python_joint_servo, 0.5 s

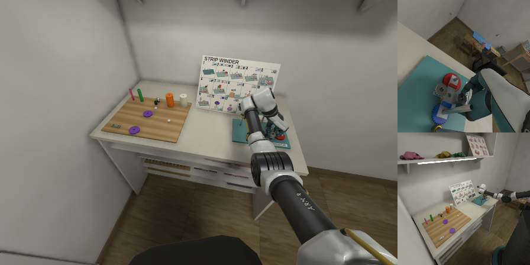R joints 55 12 44 -29 -104 99, 560 -450 51, 0 0 -100, -42 -91 0, 10, tips 14 29 124, 15 64 125, 7 44 63, -10 42 56, -22 41 51. Torso joints 317. Base. Head -8 43. Camera 102 -16 598, 68 -10 -72, -14 -99 1
arm.servo_j([0.960, 0.207, 0.766, -0.510, -1.821, 1.733])
arm.gripper.move(0.010)
arm.move_thumb(0.014, 0.029, 0.124)
arm.move_index(0.015, 0.064, 0.125)
arm.move_middle(0.007, 0.044, 0.063)
arm.move_ring(-0.010, 0.042, 0.056)
arm.move_little(-0.022, 0.041, 0.051)
torso.move(0.317)
base.move(0.000, 0.000, 0.000)
head.move(-0.141, 0.752)

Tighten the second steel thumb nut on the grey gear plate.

arm.servo_j([0.735, 0.251, 1.183, -0.421, -1.678, 1.214])
arm.gripper.move(0.016)
arm.move_thumb(0.015, 0.025, 0.124)
arm.move_index(0.015, 0.069, 0.125)
arm.move_middle(0.007, 0.044, 0.064)
arm.move_ring(-0.010, 0.040, 0.057)
arm.move_little(-0.022, 0.041, 0.052)
